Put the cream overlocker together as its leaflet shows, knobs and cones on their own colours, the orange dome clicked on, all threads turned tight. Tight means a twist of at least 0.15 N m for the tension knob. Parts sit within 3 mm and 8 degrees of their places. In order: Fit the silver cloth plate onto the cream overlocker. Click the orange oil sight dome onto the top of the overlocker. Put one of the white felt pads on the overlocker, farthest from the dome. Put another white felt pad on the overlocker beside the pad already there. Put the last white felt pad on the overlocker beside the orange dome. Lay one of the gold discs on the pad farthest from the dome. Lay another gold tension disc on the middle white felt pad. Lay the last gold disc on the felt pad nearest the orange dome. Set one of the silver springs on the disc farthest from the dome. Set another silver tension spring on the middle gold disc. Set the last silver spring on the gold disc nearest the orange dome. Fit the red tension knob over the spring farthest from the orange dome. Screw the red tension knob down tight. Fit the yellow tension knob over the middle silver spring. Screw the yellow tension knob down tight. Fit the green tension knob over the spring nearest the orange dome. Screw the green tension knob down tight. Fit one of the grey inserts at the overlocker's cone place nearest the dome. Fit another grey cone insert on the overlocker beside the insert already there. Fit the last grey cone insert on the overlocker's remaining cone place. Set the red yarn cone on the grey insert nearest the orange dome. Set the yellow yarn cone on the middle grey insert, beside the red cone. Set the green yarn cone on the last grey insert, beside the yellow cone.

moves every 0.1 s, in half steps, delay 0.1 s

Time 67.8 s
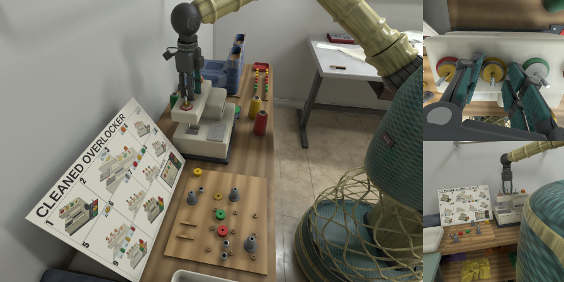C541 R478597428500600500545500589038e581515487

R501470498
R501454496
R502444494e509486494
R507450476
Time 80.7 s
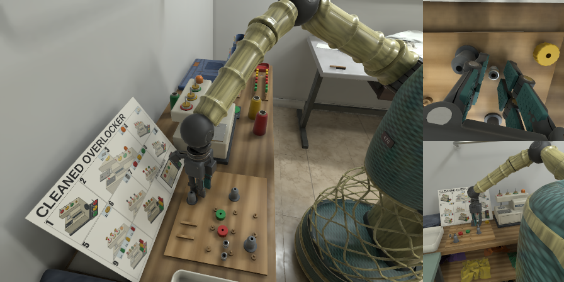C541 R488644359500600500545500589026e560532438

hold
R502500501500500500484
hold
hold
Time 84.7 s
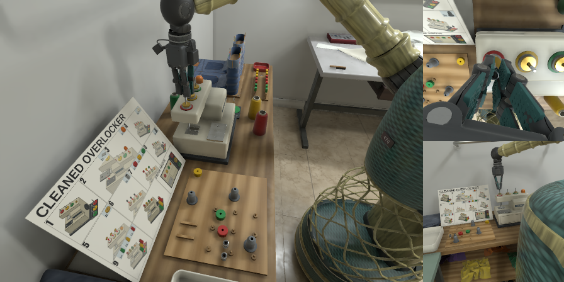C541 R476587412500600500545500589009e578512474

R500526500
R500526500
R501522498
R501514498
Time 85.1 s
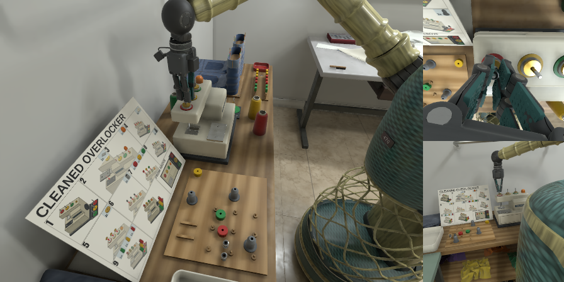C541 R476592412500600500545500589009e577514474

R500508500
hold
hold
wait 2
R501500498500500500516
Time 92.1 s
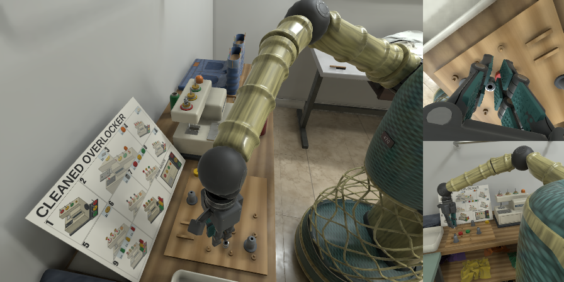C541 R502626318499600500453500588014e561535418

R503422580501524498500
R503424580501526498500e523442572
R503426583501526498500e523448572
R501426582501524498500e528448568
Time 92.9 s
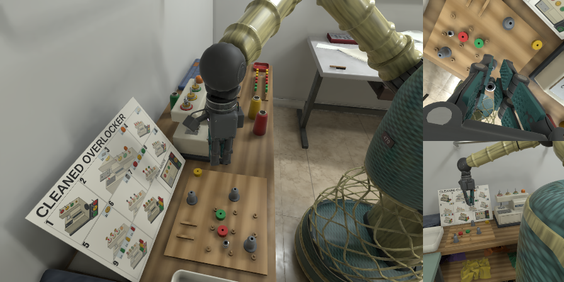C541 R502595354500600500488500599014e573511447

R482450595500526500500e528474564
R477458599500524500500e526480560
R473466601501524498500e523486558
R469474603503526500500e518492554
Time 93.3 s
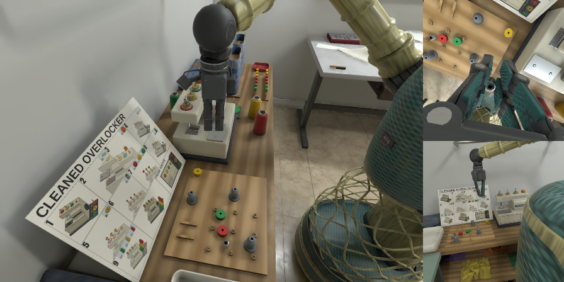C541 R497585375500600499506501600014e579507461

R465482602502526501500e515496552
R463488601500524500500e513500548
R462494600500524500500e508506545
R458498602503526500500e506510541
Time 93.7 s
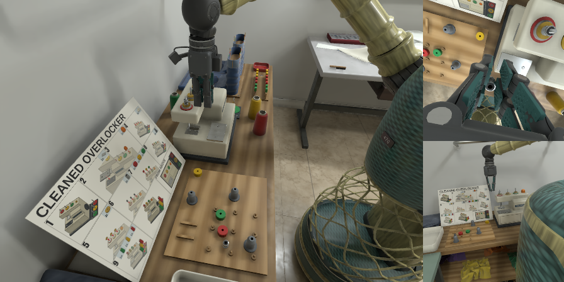C541 R489583397500600499525501597014e581507472

R456500601503524500500e504512537
R457502599502524501500e502512536
R459502596502520501500e501514533
R462502588500514500500e500516532
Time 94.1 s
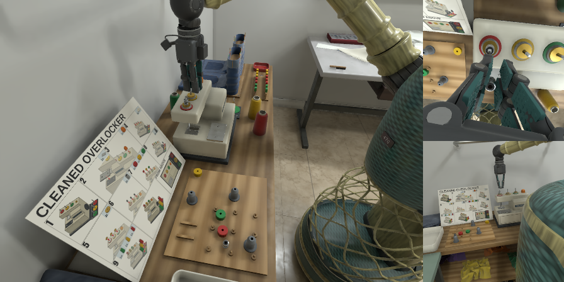C541 R480583419500600500541500591014e582510480

R469504571500508500500e498514523
R479504547502504501500e499510516
R491506523
R497508508
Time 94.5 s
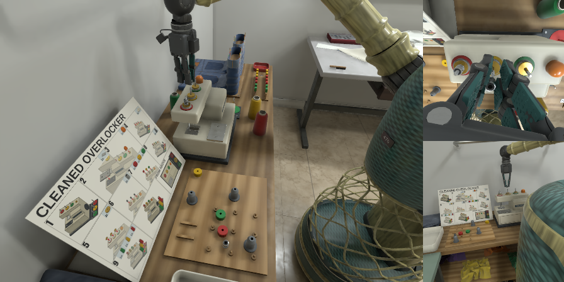C541 R475584430500600500545500589014e581513484

R499510502
hold
hold
hold
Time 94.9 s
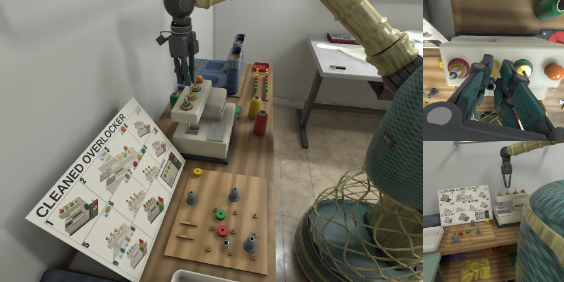C541 R475585430500600500545500589014e581513484

R501498498
hold
hold
R501500496
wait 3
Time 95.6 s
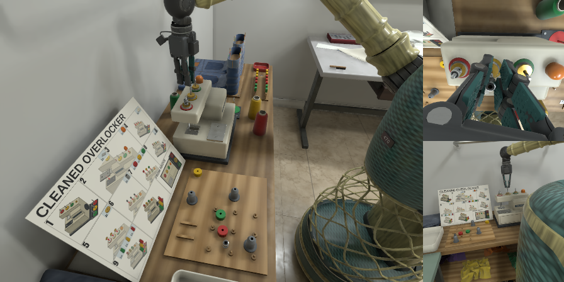C541 R475585430500600500545500589014e581513484

R502502501
R500506500
R500510500
R500512500
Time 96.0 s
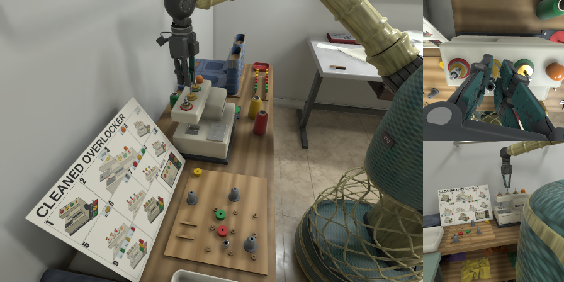C541 R475586430500600500545500589014e581513484

R500516500
R500520500
R501526498
R501526498
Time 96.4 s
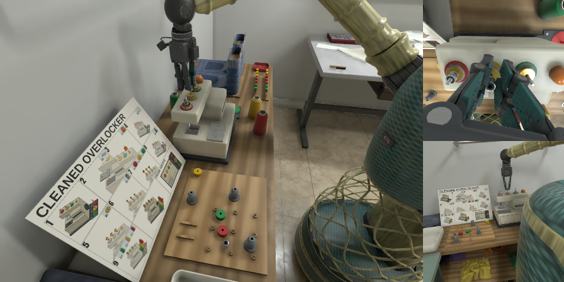C541 R475591430500600500545500589014e580514484

R500522500
R500514500
R500508500
hold
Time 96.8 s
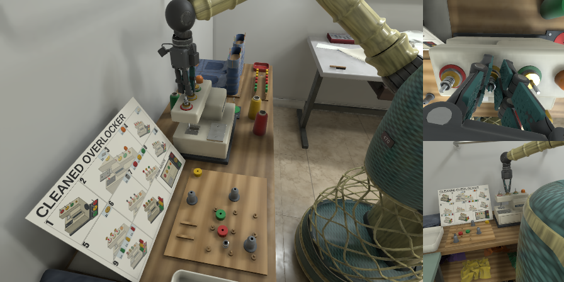C541 R475594430500600500545500589014e579515485

hold
R501502498500500500512
hold
hold
R500498500
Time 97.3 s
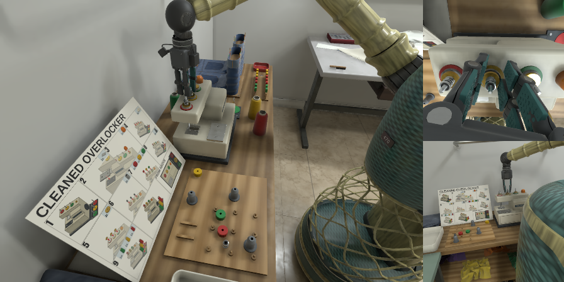C541 R475595430500600500545500589026e579515485

R500488500
R500472500e503496502
R501458496e506492499
R502452490e507488493
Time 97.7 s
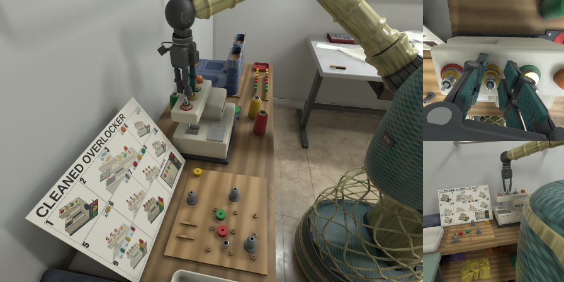C541 R475591430500600500545500589026e580514485

R509458470500502500500
R517472441500504500500
R524488414500506500500
R527500399500508500500e496482451
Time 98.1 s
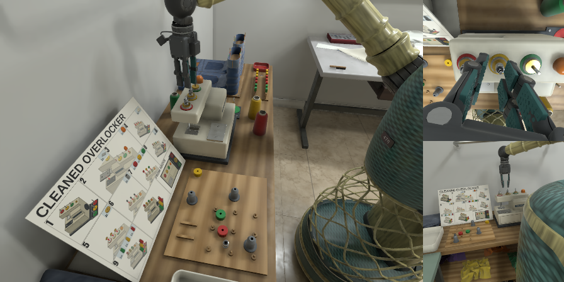C541 R477583421500600500547500588026e581510478

R529504396500510500500e493486447
R529506396500512500500e494486442
R531510393500514500500e494486439
R530512391500512500500e493488437
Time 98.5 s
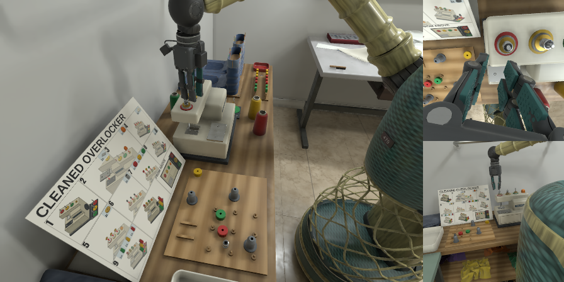C541 R484585399500600500554500584026e580507466

R529514396500512500500e492492435
R529516396498512499500e493494434
R530516394498512499500e495496431
R530516394500512500500e496498429
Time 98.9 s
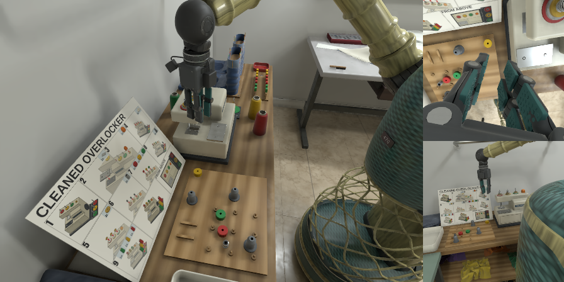C541 R490588376500600500561500579026e579505451

R529518396500514500500e494500428
R528522397499514502500e494502428
R528526397499512502500
R528530397498512499500
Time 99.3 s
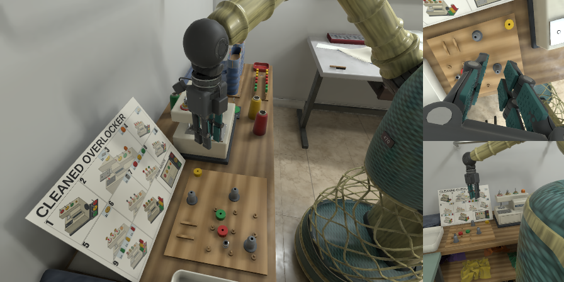C541 R496592354500600501569500573026e578505434

R528534397498512499500e495516423
R527542402500512500500e496520426
R527548406499512502500e494522428
R526556411499512502500e496526429
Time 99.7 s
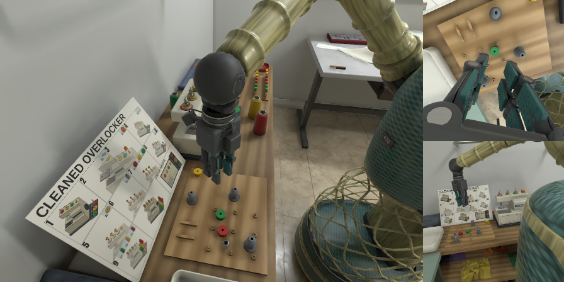C541 R502600332500600501575499566026e577510418

R524568421500512500500e494532432
R519580431500512500500e490538437
R515588447499510502500e487540449
R510592468497506500500
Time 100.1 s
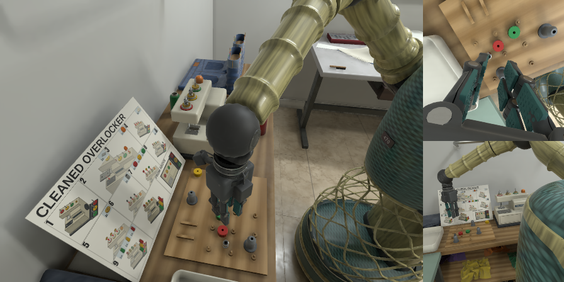C541 R507616316500600501581499559026e575518404

R505578486
R501558496
R501532498
R502512501
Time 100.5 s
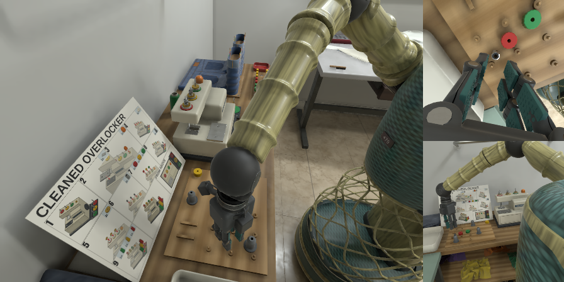C541 R508631313500600500582500558026e573523400

hold
hold
hold
R500520500e493512500
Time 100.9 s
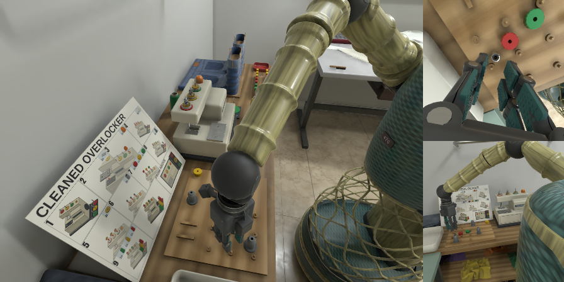C541 R508632313500600500582500558026e573523400

R500538500e479528505
R500550500e472538512
R500546500e478532507
R502536501e488522499
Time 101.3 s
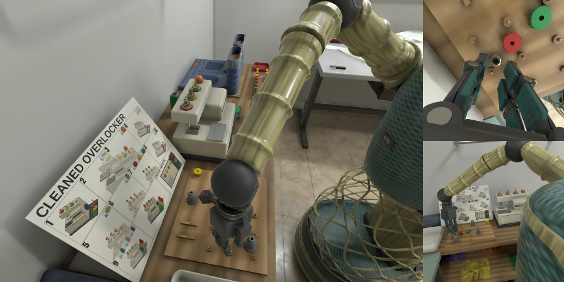C541 R508640313500600500582500558026e568530402

R503522500e493512495
R500510500e497506498
Re498502499
hold
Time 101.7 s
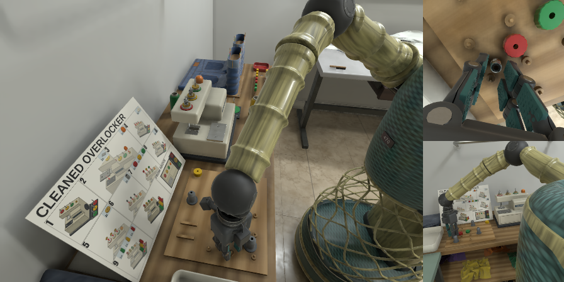C541 R508644313500600500582500558026e568531401

hold
R500500500500500500483
hold
hold
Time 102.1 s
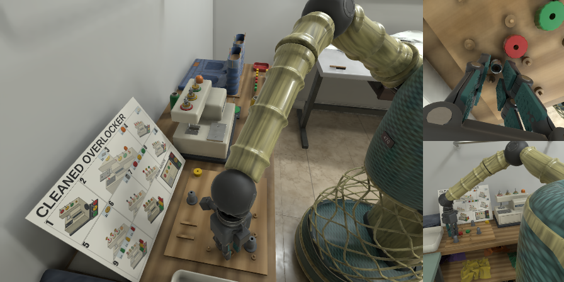C541 R508644313500600500582500558015e568531401

hold
R502488501
R500470500
R500448507
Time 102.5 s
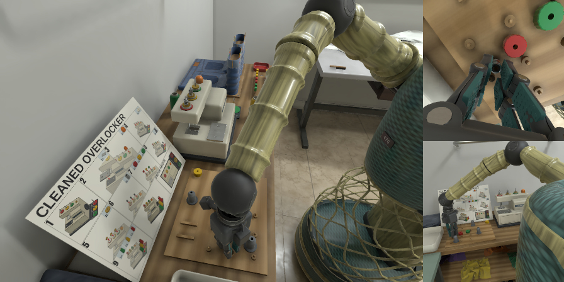C541 R508642313500600500582500558015e568530402

R496428519e512462528
R493416541500496500500e511456547
R488416565501492498500e510454566
R486424583501490498500e509456577
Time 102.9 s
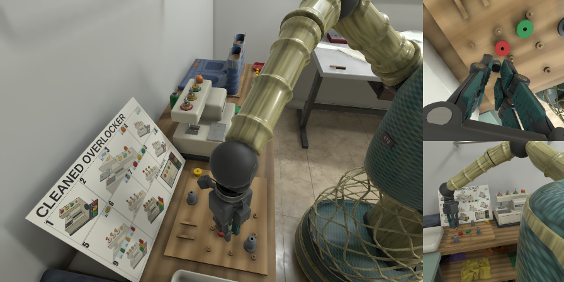C541 R507625321500600500580500560015e571520411

R485434592500488500500e509458585
R483442598500486500500e511464586
R482448602501488498500e511470586
R481452604501488498500e511476586
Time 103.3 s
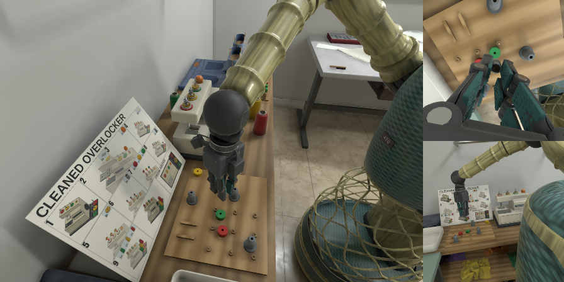C541 R503612342500600499574501567015e573512430

R481456604501488498500e512480587
R481458607503488500500e514482585
R480460608502488501500e515484584
R481462607500488500500e516488585
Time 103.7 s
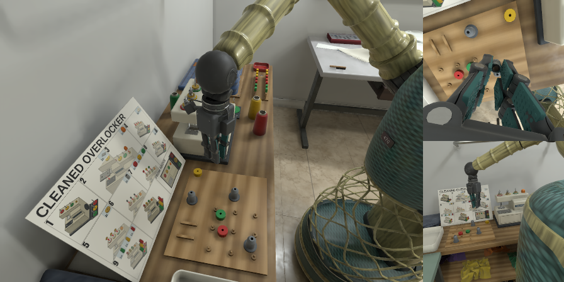C541 R498603365500600500568500574015e576508449

R481466607501488498500e516496582
R480466608501488498500e518496579
R480466608500486500500e520498575
R481464607502486501500e522500574
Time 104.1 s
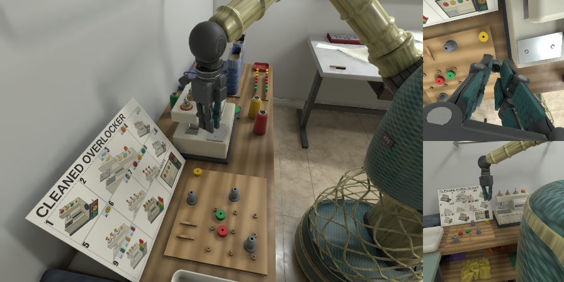C541 R494596388500600499560501580015e580507467

R480466608502488501500e521504571
R480468608500488500500e521504568
R480470608501488498500e520506565
R480468608503488500500e520508563
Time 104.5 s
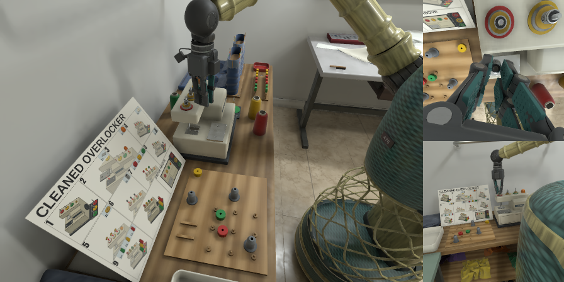C541 R490588412500600499552500585015e584508482

R480470608502488501500e522510559
R483472605500490500500e521512554
R483476601500492500500e517512549
R484484582e512510538
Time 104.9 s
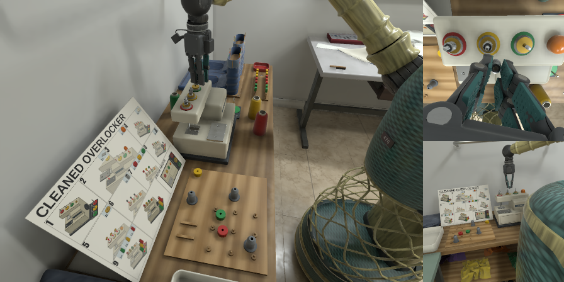C541 R486583434500600499546501589015e589511495

R490496556e507508525
R494504530
R498508510
R500508500
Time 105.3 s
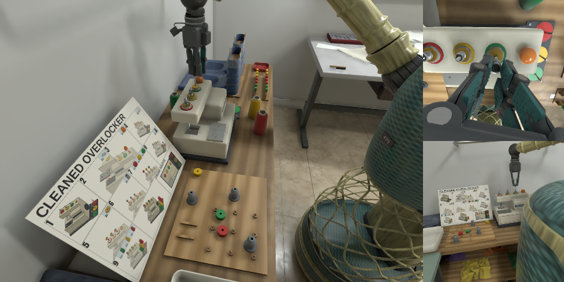C541 R484583443500600500545500589015e590512498

hold
hold
hold
R501504498
R501508498
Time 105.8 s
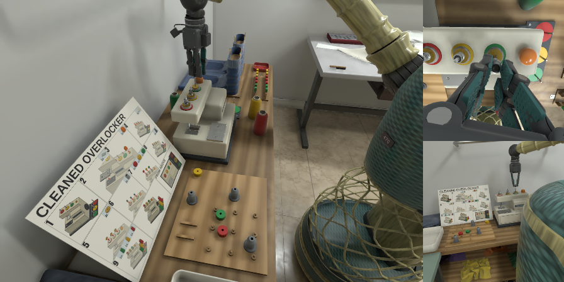C541 R484584443500600500545500589015e590512499

R500512500
R500512500
R500516500
R501522498
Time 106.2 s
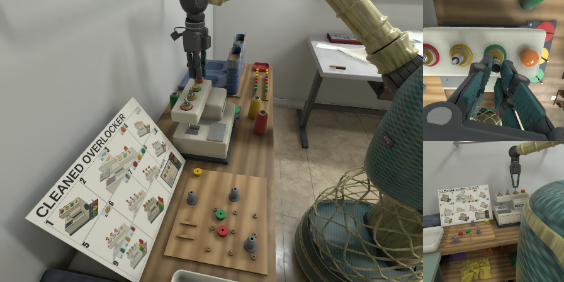C541 R484587443500600500545500589015e589513499

R501526498
R500526500e494512505
R500522500500498500504e493512507
R500522500e495510504
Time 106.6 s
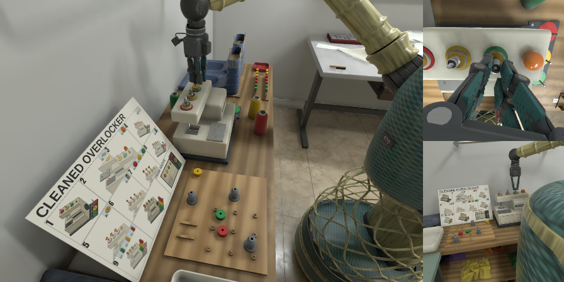C541 R484592443500600500545500589015e588515500

R500508500500500500500e499504502
hold
hold
hold
hold
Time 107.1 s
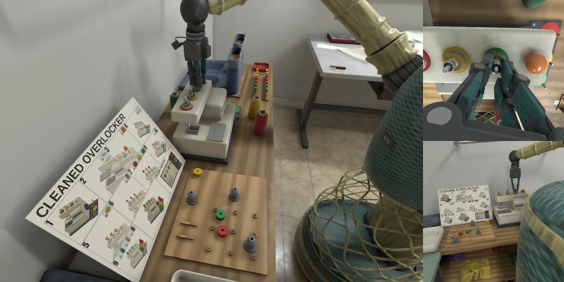C541 R484593443500600500545500589015e588515500

hold
R501500498500500500526
hold
hold
hold
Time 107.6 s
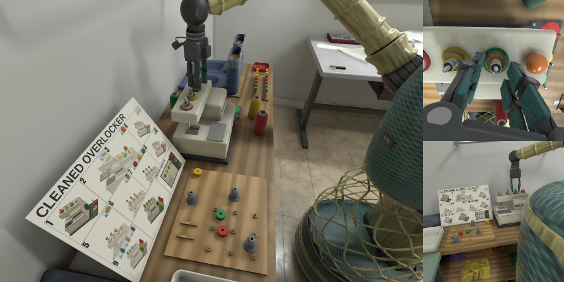C541 R484593443500600500545500589041e588515500

R500496500
R500480500
R501462498
R501452491
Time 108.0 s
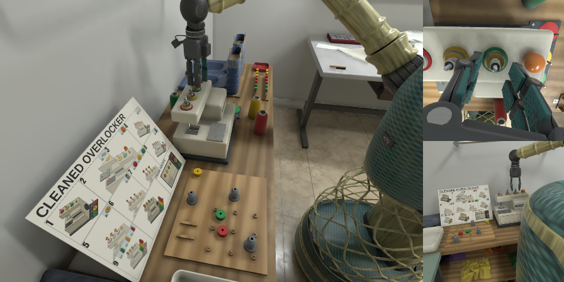C541 R484589443500600500545500589041e589514499

R504456481
R506476453500498500500e494488477
R511496425500496500500e486492468
R516512404500494500500e481492457
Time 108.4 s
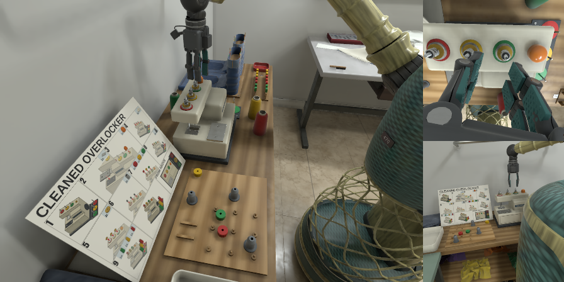C541 R486584434500600500544500590041e588511494

R519522393500490500500e477494450
R520526392500490500500e474498447
R518530391500490500500e472500446
R519532393500488500500e471502443
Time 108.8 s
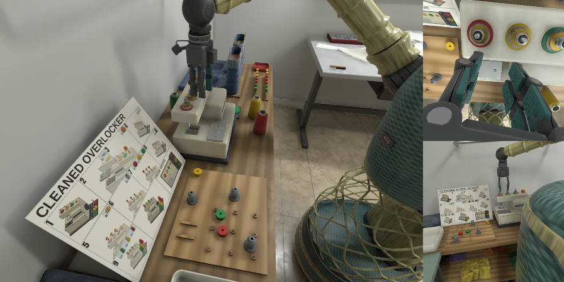C541 R490589411500600500537500593041e583510483

R519532393500488500500e473504442
R519532393498490499500e474506440
R519534393498490499500e473510437
R517536395499488502500e474510436
